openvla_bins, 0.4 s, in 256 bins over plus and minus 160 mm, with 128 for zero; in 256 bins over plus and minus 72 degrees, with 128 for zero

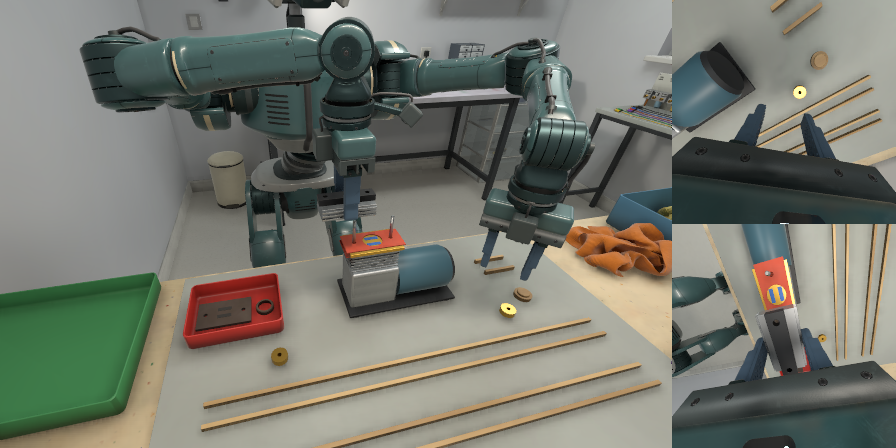R 15 -34 495, 1 82 57, 23 56 -80, 47. L 282 68 534, 0 82 57, 85 30 -43, 50. Base. Camera 1279, 0 -83 -56

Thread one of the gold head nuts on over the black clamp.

141 125 131 128 128 128 80 150 165 149 128 111 116 117 128 128 128
